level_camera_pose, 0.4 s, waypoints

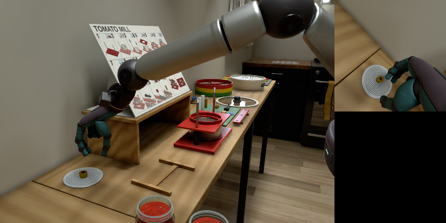R -194 309 660, 1 100 0, -97 1 24, 35, tips 15 22 124, 24 72 125, 6 72 125, -10 40 66, -21 39 60. Base. Camera 395, 0 29 96, 100 0 0
R452577415501600500403501524035t500500500i500500500m500500500r500500500l500500500 B500500500

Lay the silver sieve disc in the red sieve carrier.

R441588417500600500402500522035m500499500l501500500
